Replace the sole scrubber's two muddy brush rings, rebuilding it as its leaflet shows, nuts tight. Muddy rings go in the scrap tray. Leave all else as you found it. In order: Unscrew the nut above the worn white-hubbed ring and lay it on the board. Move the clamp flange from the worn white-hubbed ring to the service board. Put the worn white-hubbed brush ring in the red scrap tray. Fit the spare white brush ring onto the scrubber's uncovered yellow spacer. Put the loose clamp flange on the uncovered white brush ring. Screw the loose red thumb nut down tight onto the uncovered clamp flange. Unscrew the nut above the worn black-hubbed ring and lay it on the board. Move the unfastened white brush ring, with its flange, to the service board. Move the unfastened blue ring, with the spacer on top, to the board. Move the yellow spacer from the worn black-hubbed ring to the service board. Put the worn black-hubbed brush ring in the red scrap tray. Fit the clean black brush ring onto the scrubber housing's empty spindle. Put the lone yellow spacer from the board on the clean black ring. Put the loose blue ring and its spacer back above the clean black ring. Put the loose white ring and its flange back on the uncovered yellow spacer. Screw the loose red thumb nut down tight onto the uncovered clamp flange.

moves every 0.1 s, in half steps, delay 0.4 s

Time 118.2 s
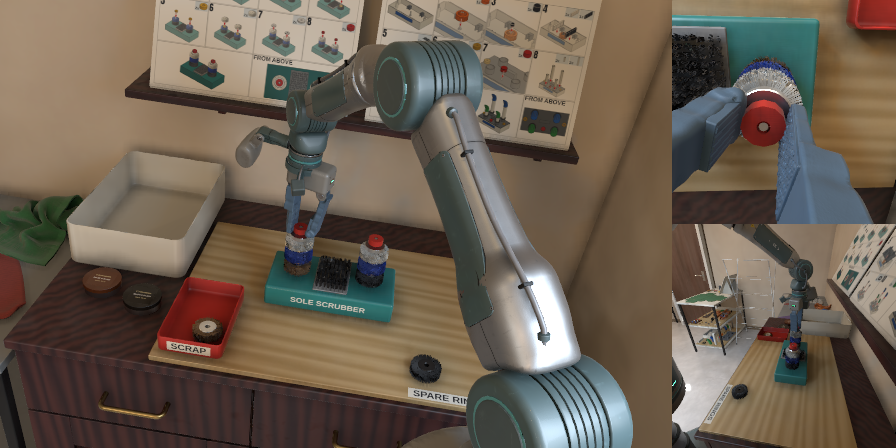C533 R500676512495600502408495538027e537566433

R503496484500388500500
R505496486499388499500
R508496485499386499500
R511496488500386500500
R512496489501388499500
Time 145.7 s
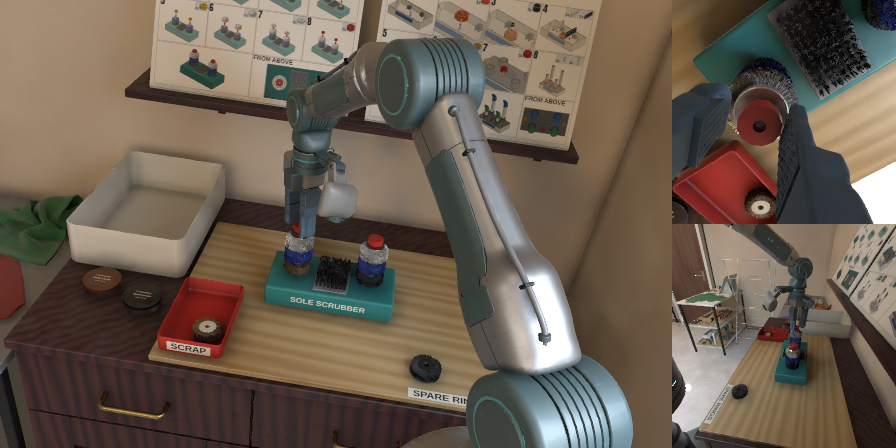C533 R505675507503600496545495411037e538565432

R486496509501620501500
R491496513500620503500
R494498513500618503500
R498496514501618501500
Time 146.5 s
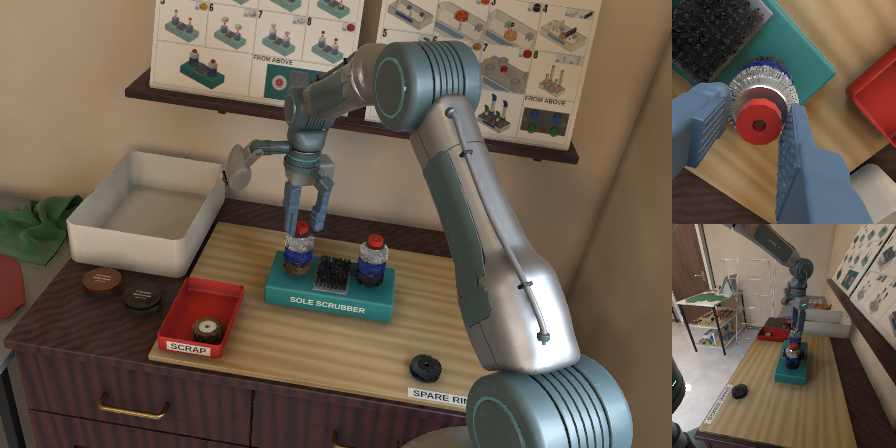C533 R499675509495600498404495473037e537566433

R504496498501504499500
hold
hold
hold
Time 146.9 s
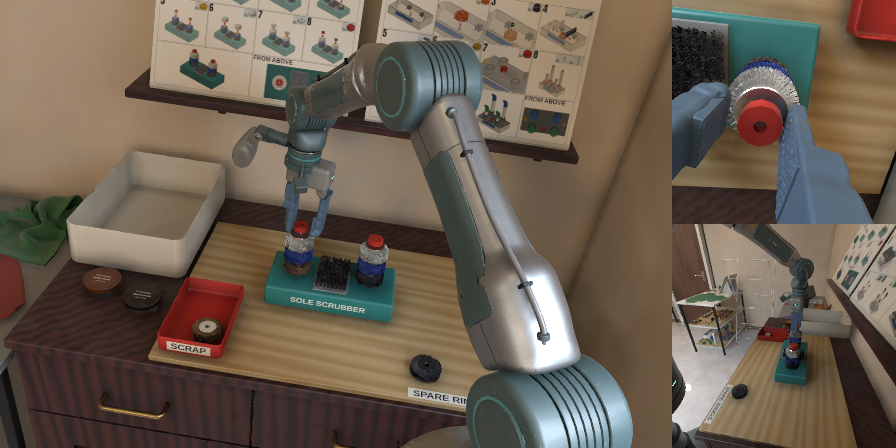C533 R499675512495600501406495532037e537566433

hold
hold
R501496493500452500500
R502496486500402500500
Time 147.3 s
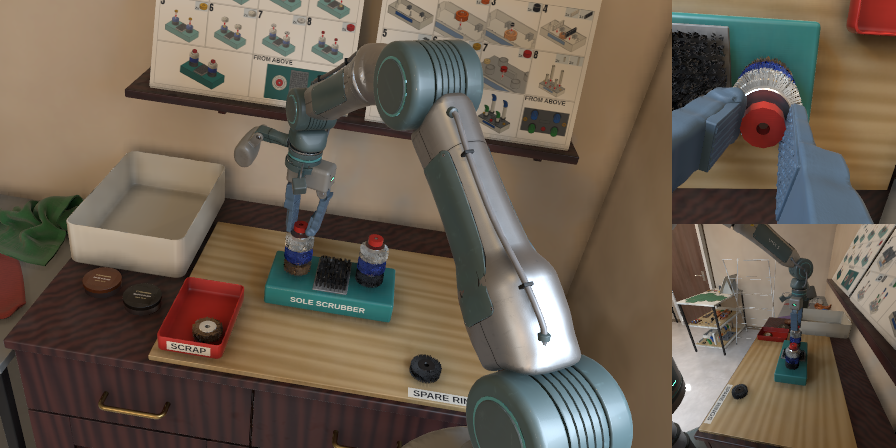C533 R499675512495600502406495534027e537566433

R503496484500380500500
R506496484500380500500
R509496487500382500500
R514496488500382500500
R514496491501380499500
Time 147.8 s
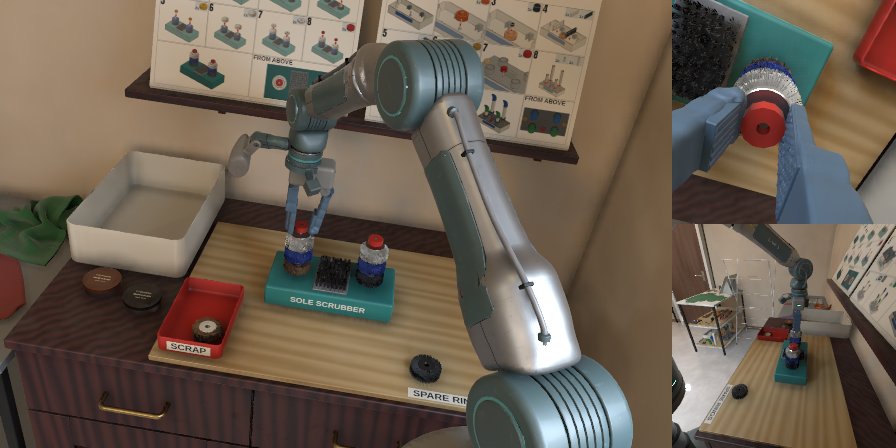C533 R499675510495600500401495490027e537566433

R517496493500380497500
R517496496500380497500
R517496499501380499500
R516494503501380499500
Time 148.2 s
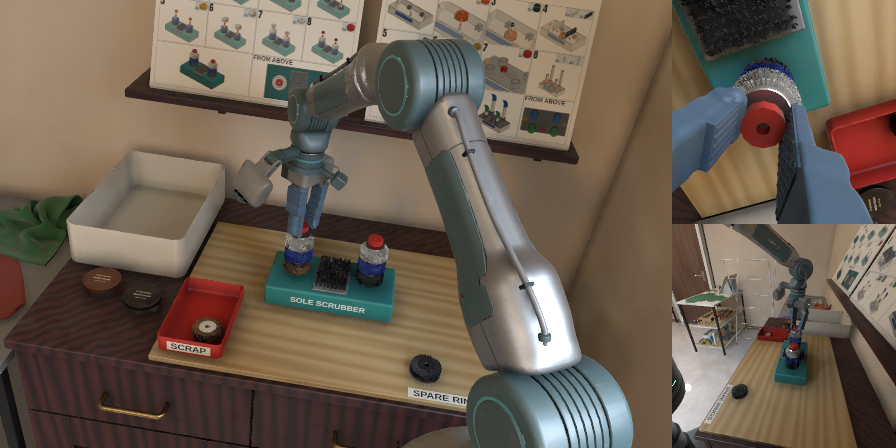C533 R501675507497600495453495412027e538566433

R516494506501380499500
R513492509501380499500
R510492509501382499500
R508490512501382499500
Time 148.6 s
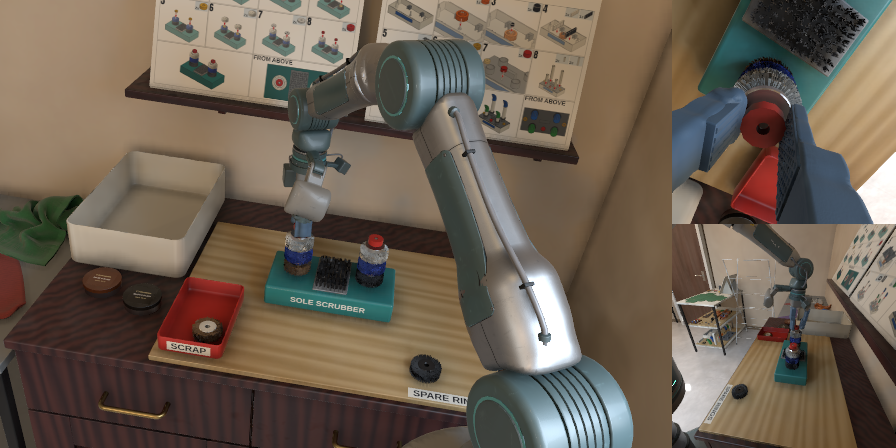C533 R504675507501600495527495404027e538566433

R505490512501390499500
R503490506503430500500
R503496500503474500500
hold
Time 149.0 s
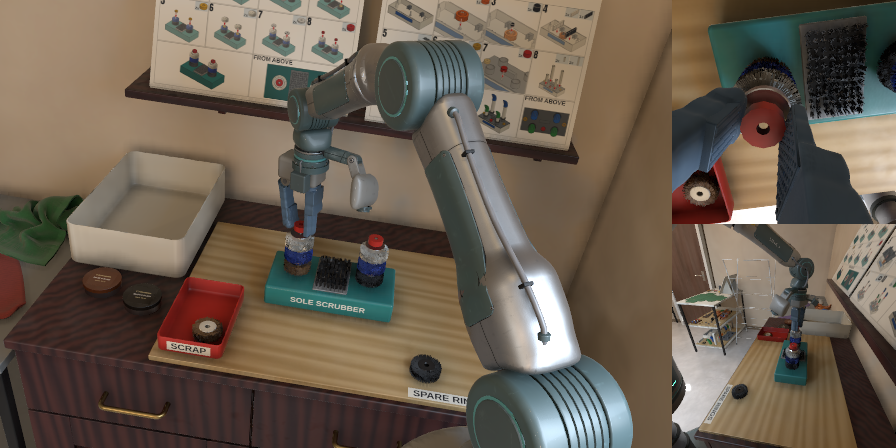C533 R506675509504600497591495459027e538566433

hold
R503482497
R501466496500502500500
R499460486500512500500
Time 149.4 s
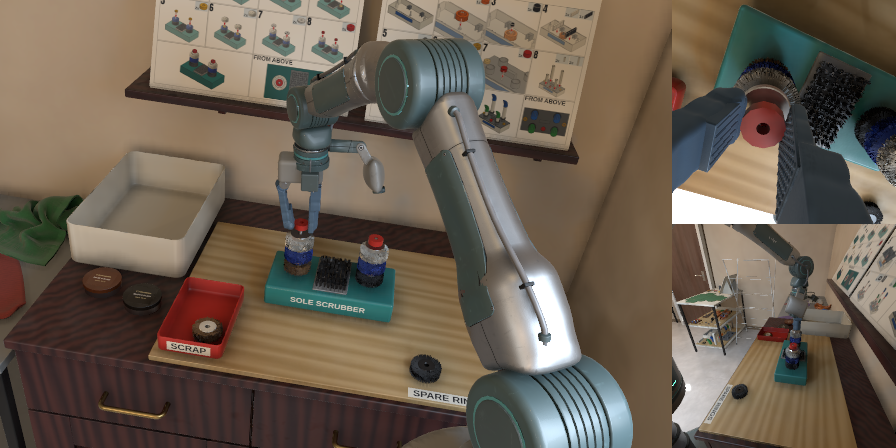C533 R506674511505600500600495501027e538565433

R496470472499524501500
R490492448499544501500
R485514427500562500500
R483534414500576500500
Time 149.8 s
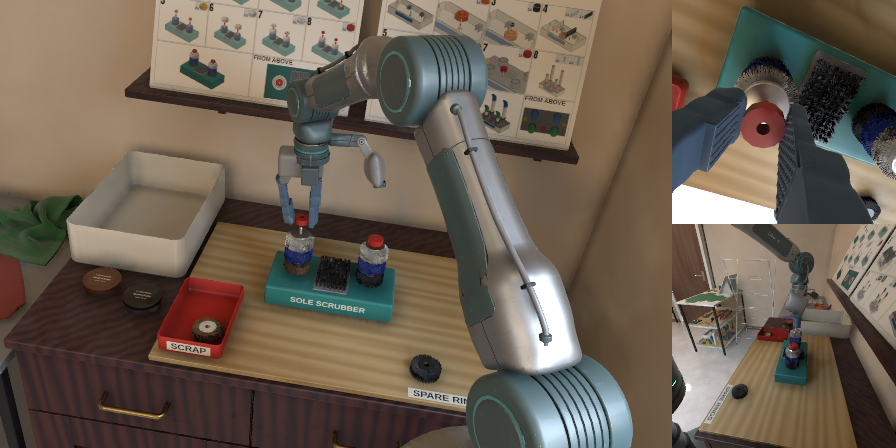C533 R506670511506600500600494499027e538564432

R483546412499584501500
R484562416497588500500
R485572424499588501500
R485582436499588501500
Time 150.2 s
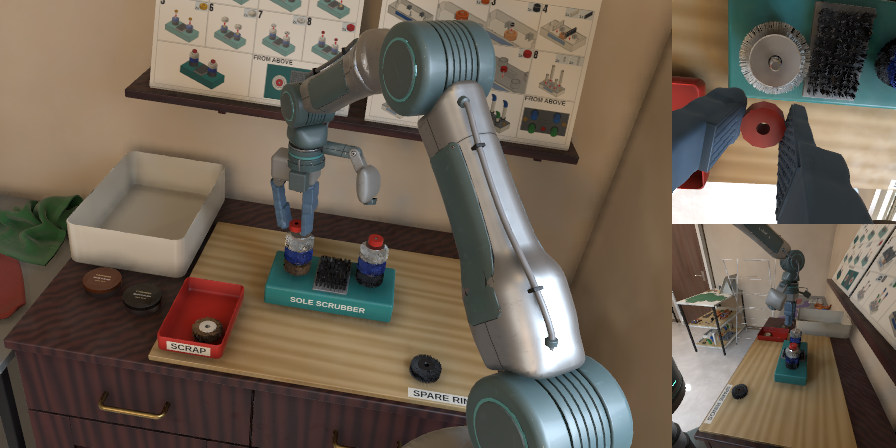C533 R504670499505600499593495463027e537558426

R490588448499588501500
R494594462499588501500
R497594476500580503500
R501576487500554503500
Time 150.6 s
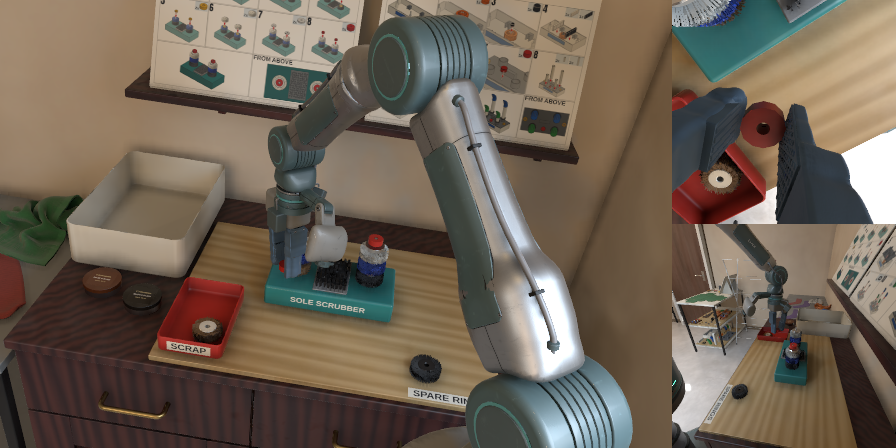C533 R499687481503600496545495411027e533557423

R501556493501526501500
R503534497501510501500
R503520497500502500510
R501508499500500500500
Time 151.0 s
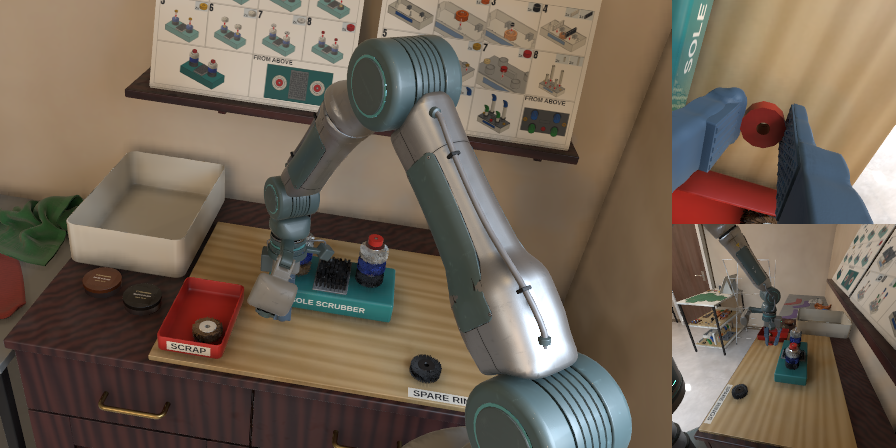C533 R498706475500600494492494401027e529566429

hold
hold
hold
hold
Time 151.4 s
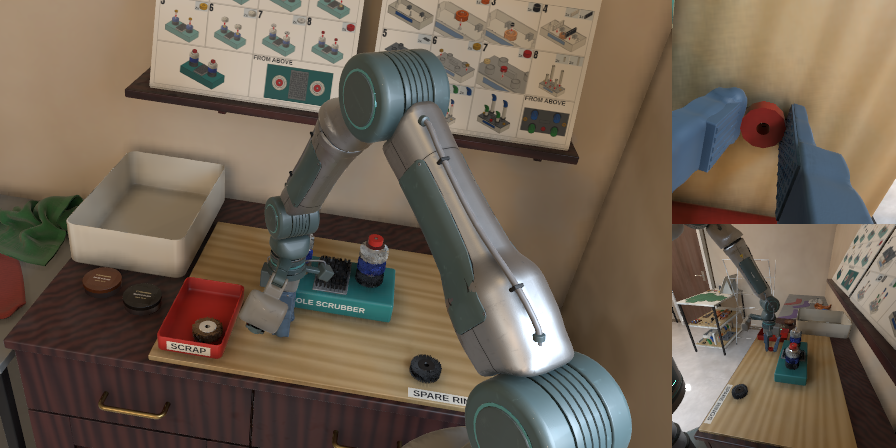C533 R498712475500600494487494401031e527570431

R501494496
R503490494
R503476494
R503458497500500500531
R501430499501500501500
R503410500
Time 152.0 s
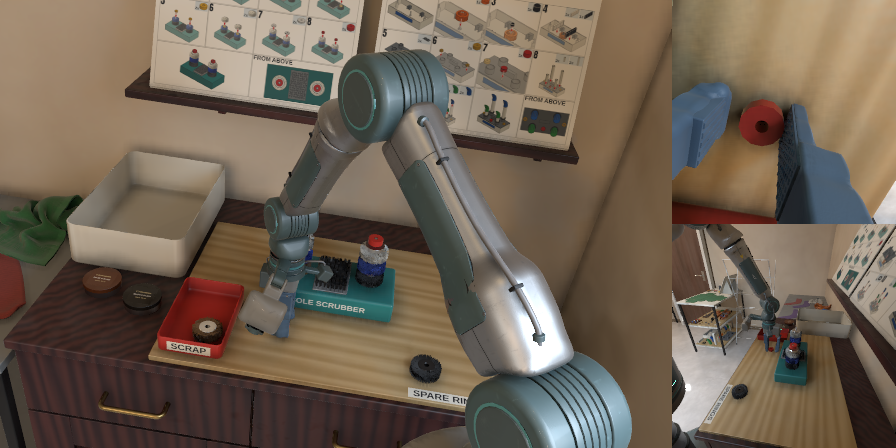C533 R498712475500600495487495401037e527569430

R503394503503500500500
R503390508
R504388520501500499500
R509394532501500499500
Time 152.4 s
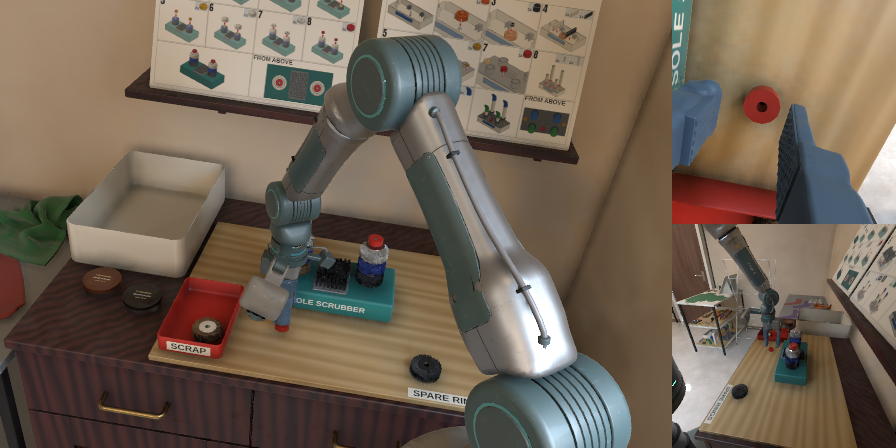C533 R498701475499600495487495401053e529564427

R511414550503500500500
R512438567503500500500
R513468584
R514490588503500497500
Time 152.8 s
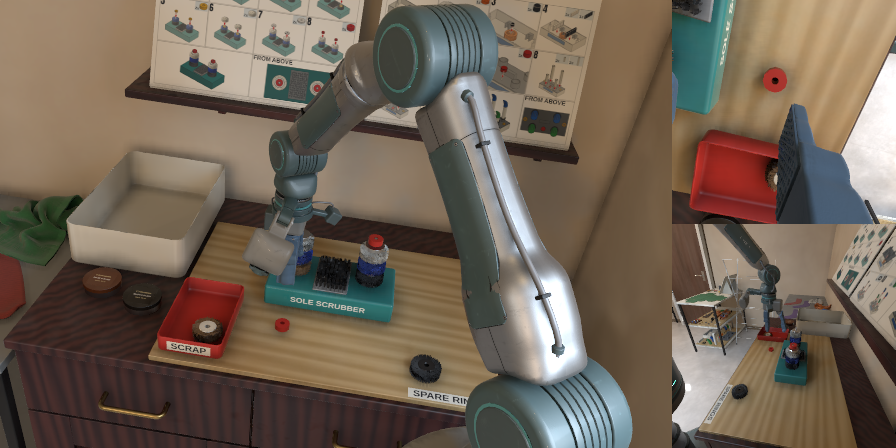C533 R498679478499600497487497401068e535552418

R514506572504500498500
R511508548
R507504522
hold
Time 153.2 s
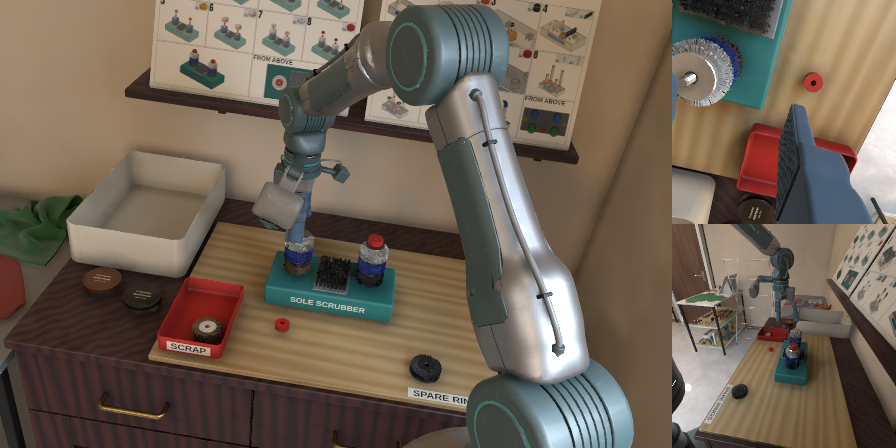C533 R501668493500600498487498401068e538552420

hold
hold
R503510497
R501524496
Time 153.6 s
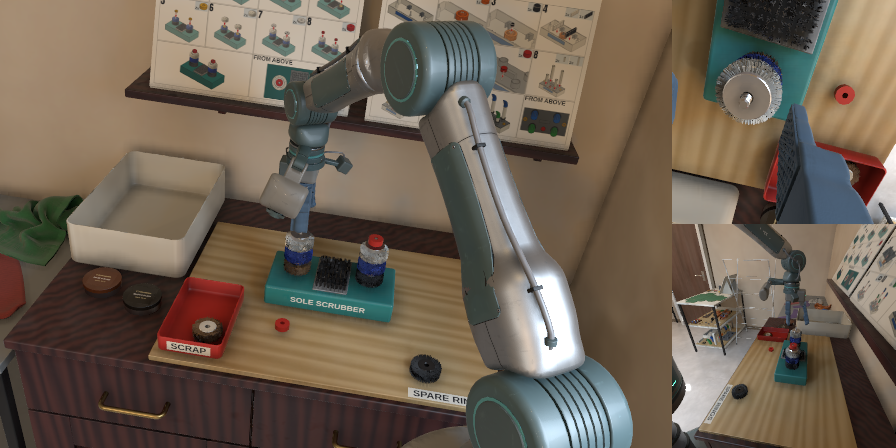C533 R502670503500600499487499401068e538559427

R501542496
R501552499
R501548499
R503532500
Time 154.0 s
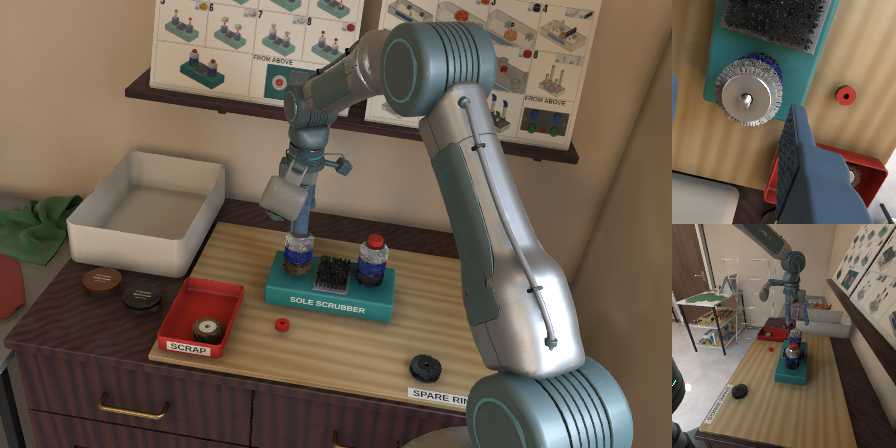C533 R502671502500600500487500401068e538559427

R503516500
R503506503
R503500503
hold
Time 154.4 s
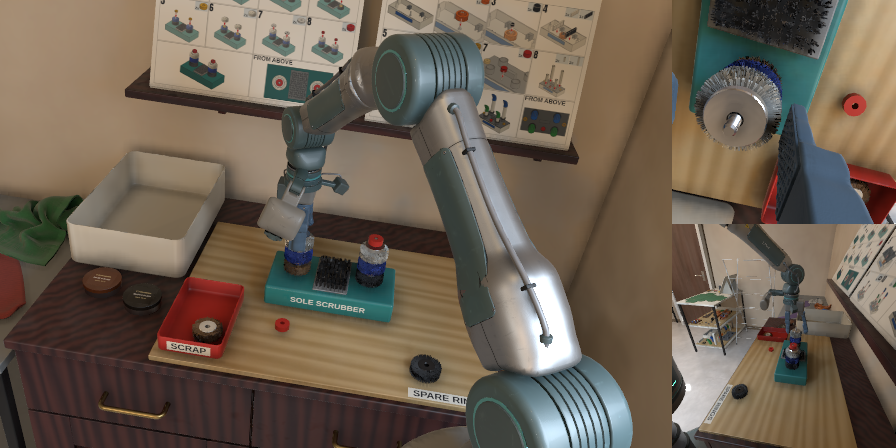C533 R502682503500600500487500401068e536563430

hold
R503498497500500500460
R503498497500500500460
R503498497500500500460
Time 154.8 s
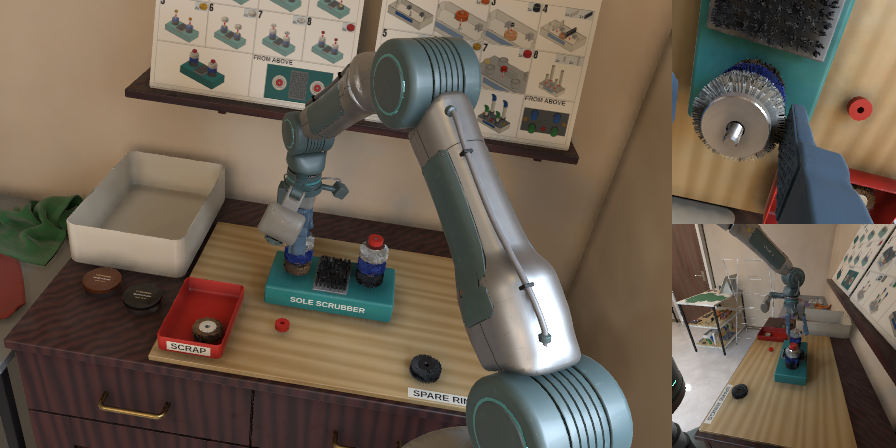C533 R502683503500600500487500401068e536565432

hold
R501496499500500500460
R501496499500500500490
R501498499501500501490
R503498497501500501490
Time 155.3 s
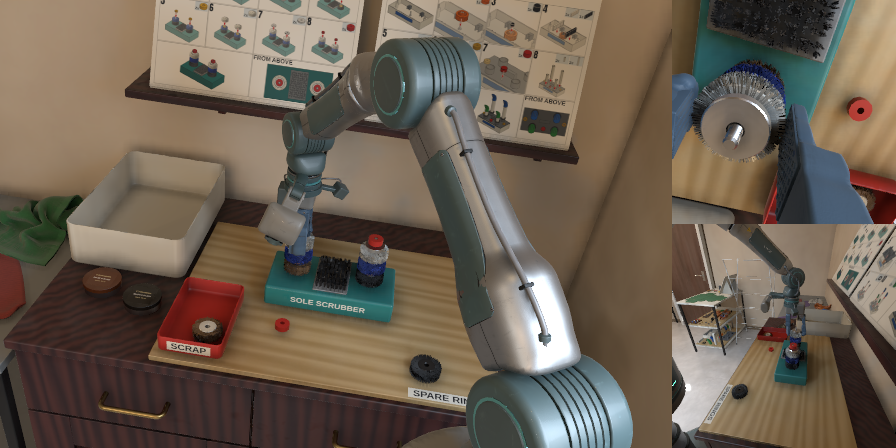C533 R502684503500600500487500401057e536565432

hold
hold
hold
hold
R503484497
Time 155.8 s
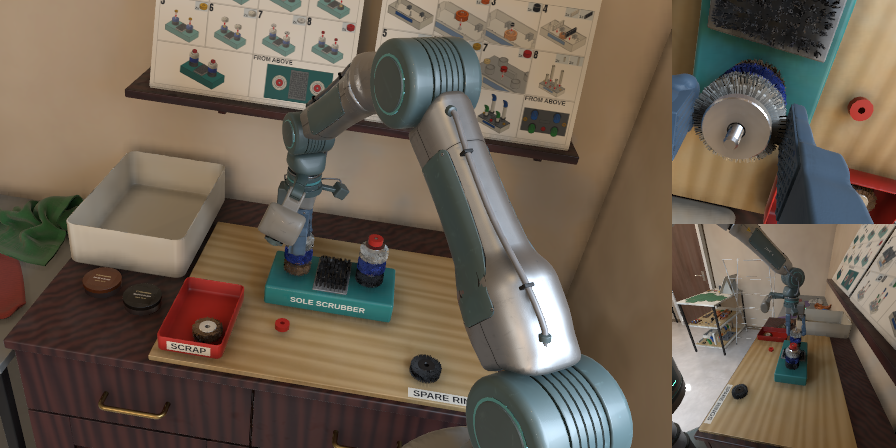C533 R502684503500600500487500401056e536565431

R503468497
R503446497
R503434497
R501436499
R503448494
R507466474
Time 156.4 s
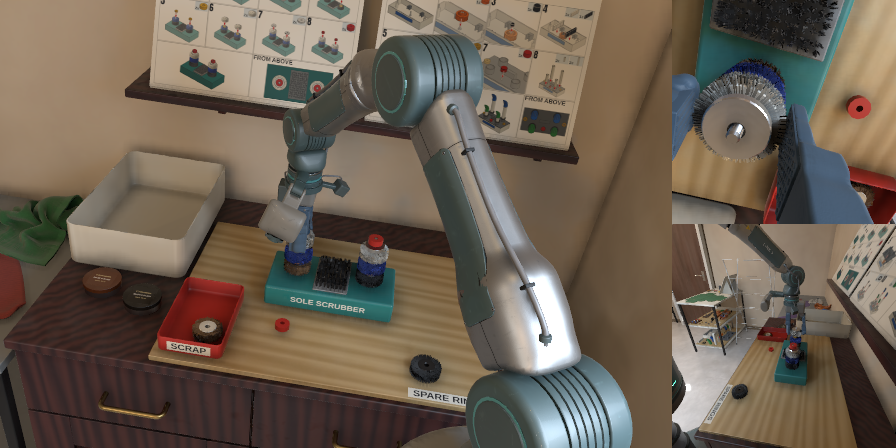C533 R502681503500600500487500401056e537563431

R515482451
R521498432
R523510421
R523526418
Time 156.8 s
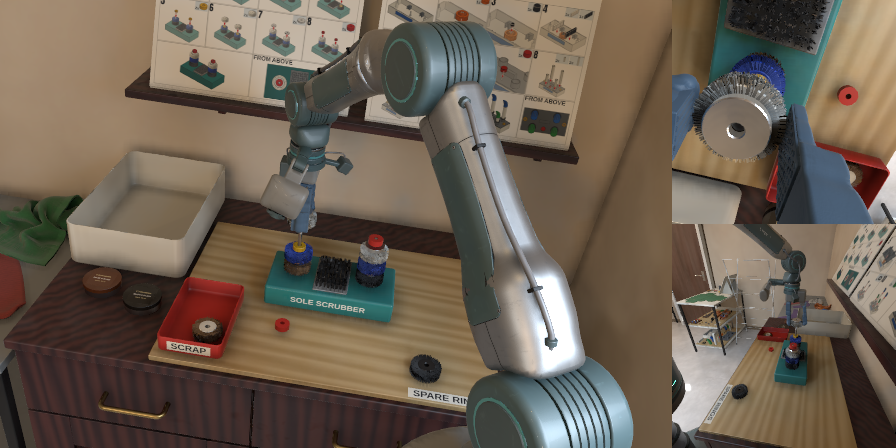C533 R502669503500600500487500401056e538558427

R522538422
R520548430
R519556437
R517564445
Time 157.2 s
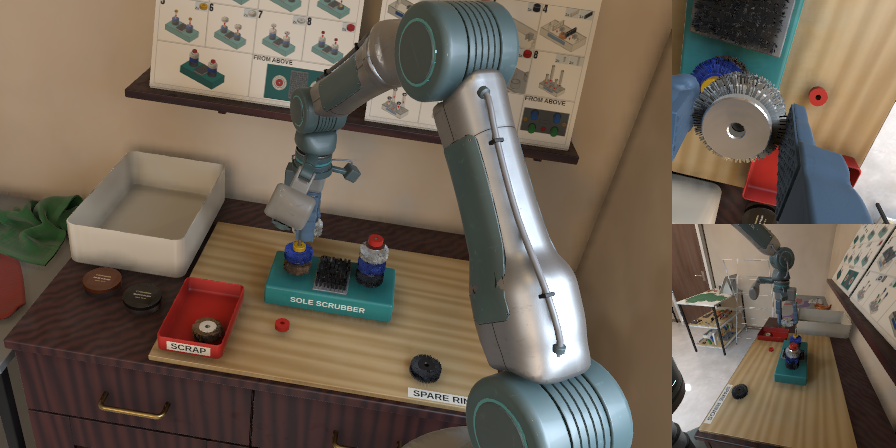C533 R506668491500600501487501401056e541550419

R515572454
R511578464
R510580471
R506580481
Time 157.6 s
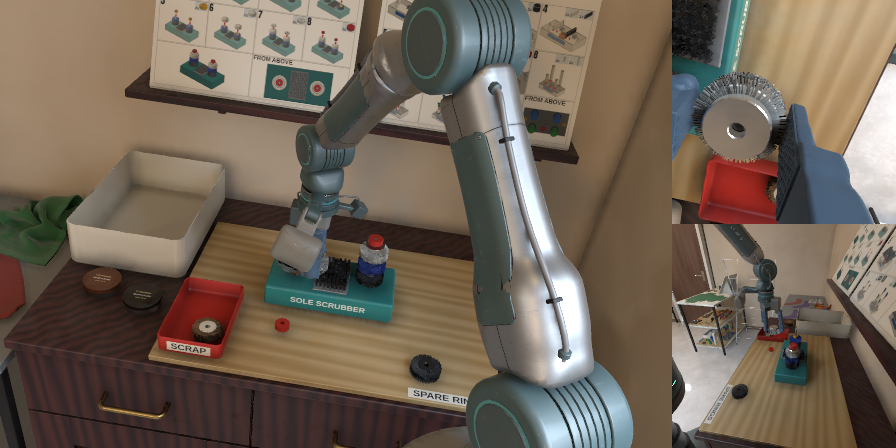C533 R510679476500600501487501401056e541547415

R504576487
R504562493
R503546497
R501530499
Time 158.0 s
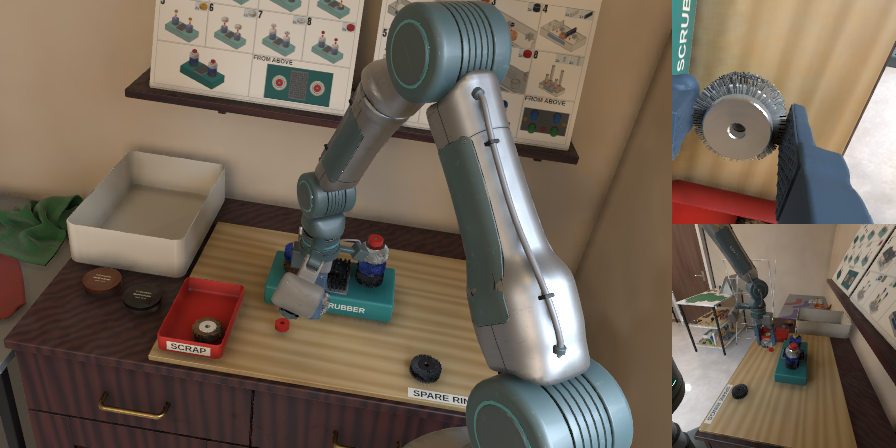C533 R512695468500600500487500401056e538552420

R501520499500500500512
hold
R503500497
hold
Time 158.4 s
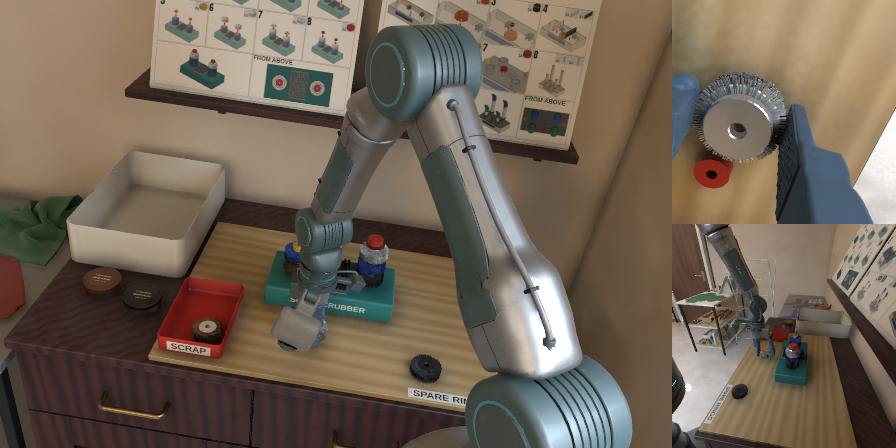C533 R512709467500600500487500401056e534561427

hold
hold
R501494496
R500490494
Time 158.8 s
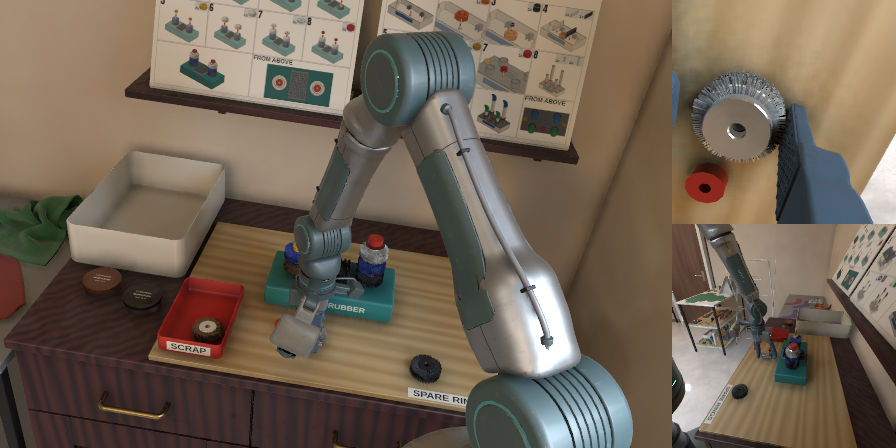C533 R512712467500600500487500401068e533563428

R501480496
R503464497
R503440497
R501418499
R500404506
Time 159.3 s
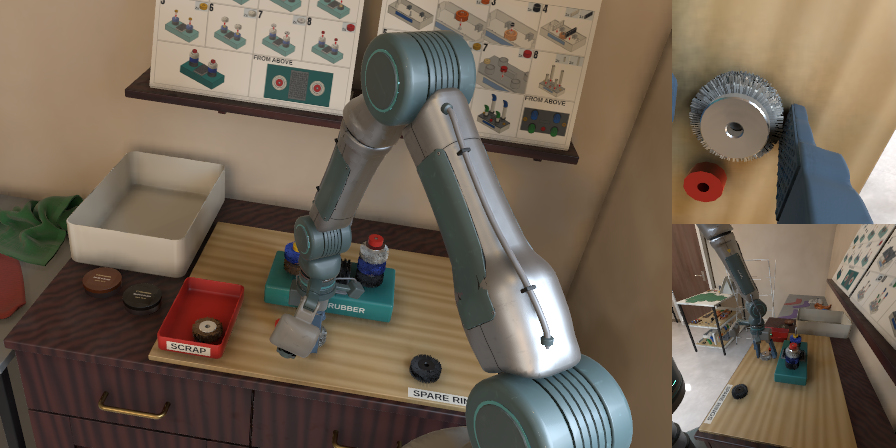C533 R512712466500600500487500401068e533562428

R497400516
R493402529
R491408540
R487418556
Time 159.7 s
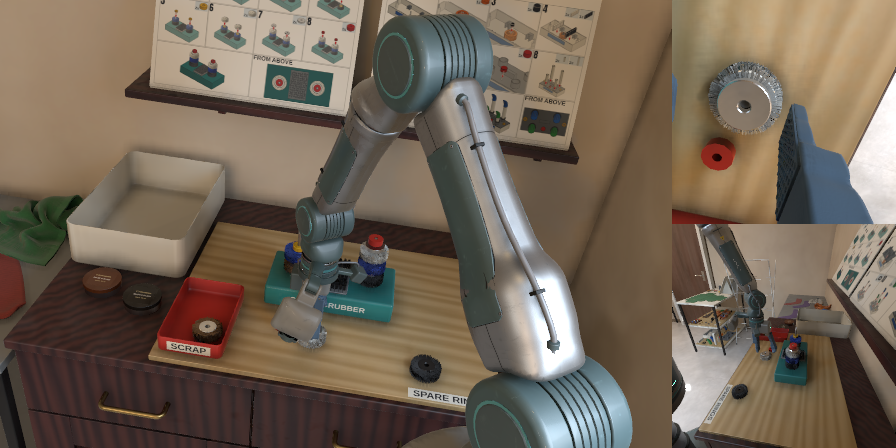C533 R512698466500600500487500401068e538552419

R482428567
R479442580
R478458588
R479478586
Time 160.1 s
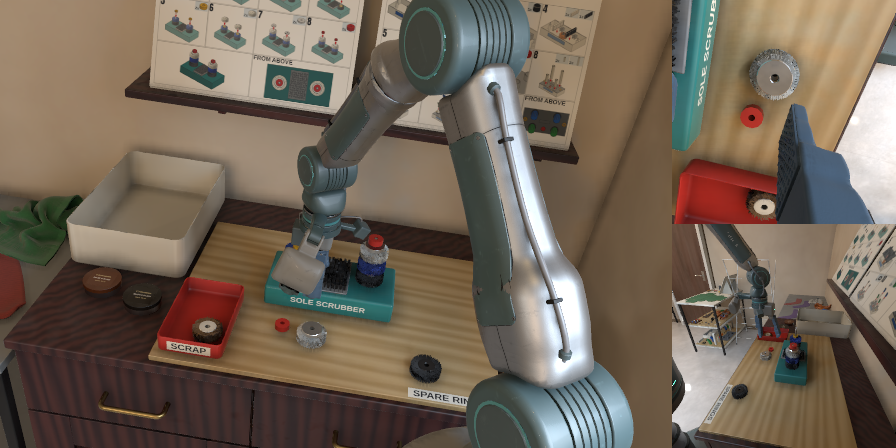C533 R510680472500600500487500401068e541546414

R480492579
R486506557
R492512536
R498508514
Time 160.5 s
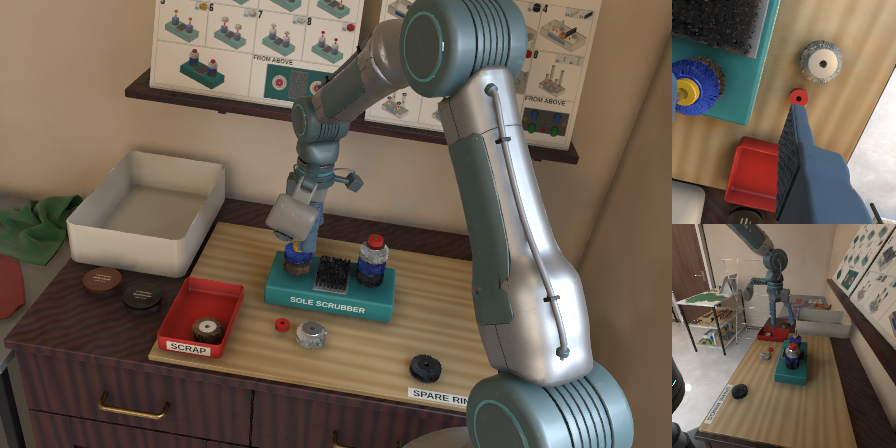C533 R506668489500600499487499401068e541550418

hold
R503498497
hold
R501502499
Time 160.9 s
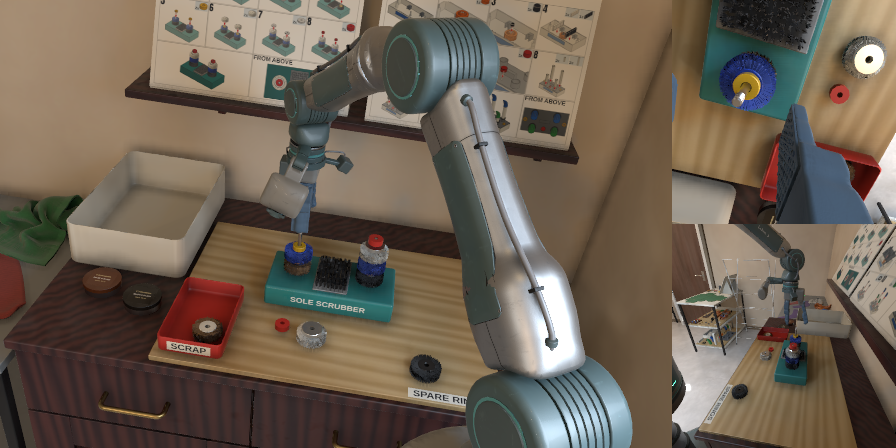C533 R502669502500600499487499401068e538558426

R501518499
R501538499
R503566497
R503582497
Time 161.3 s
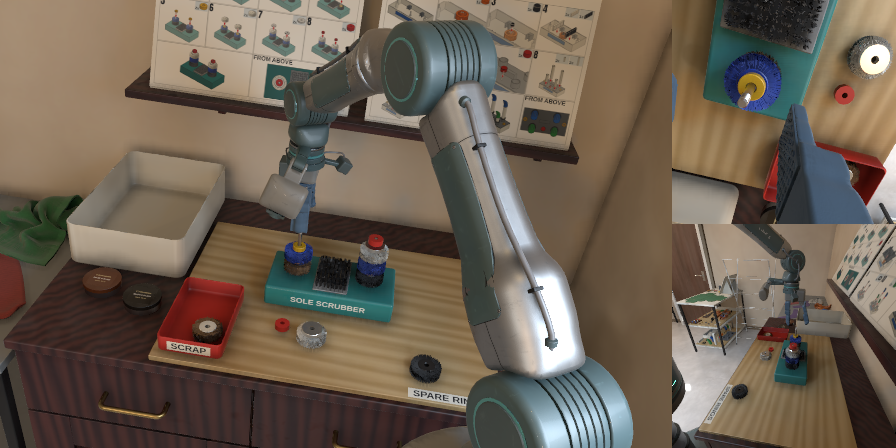C533 R502670502500600500487500401068e538558427

R501574499
R503552500
R503528500
R503510503
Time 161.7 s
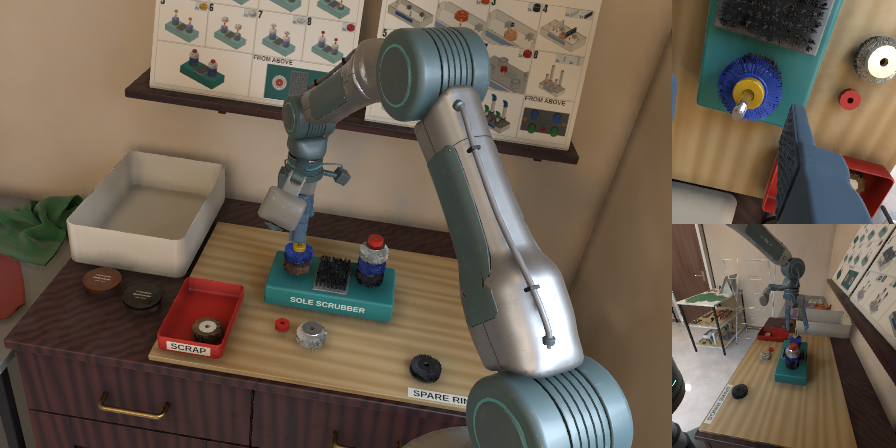C533 R502678502500600500487500401068e537562429

R503500503
hold
hold
R501496499501500501460
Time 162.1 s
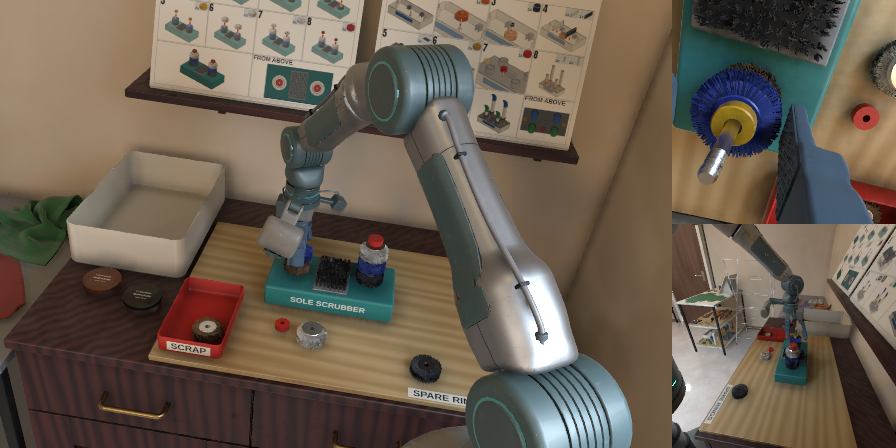C533 R502690503500600500487500401068e535568434

R501498499501500501460
R503498497500500500460
R503498497500500500460
R503498497500500500490
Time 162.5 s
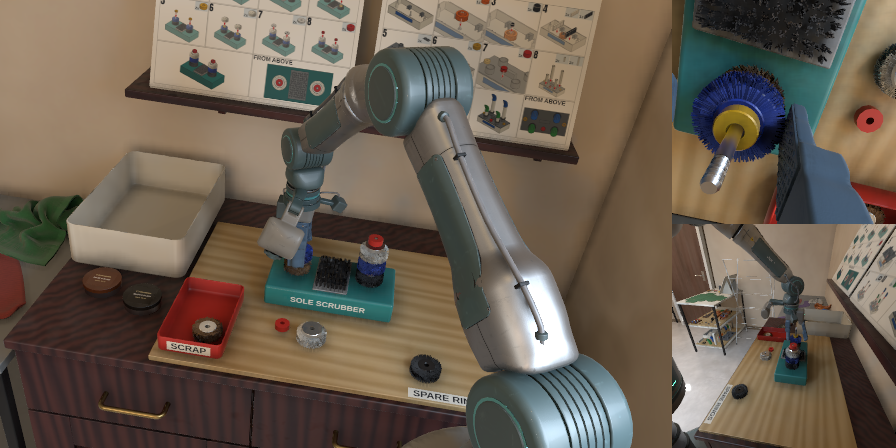C533 R502691503500600500487500401068e535569434

R503498497500500500490
R503498497500500500490
hold
hold
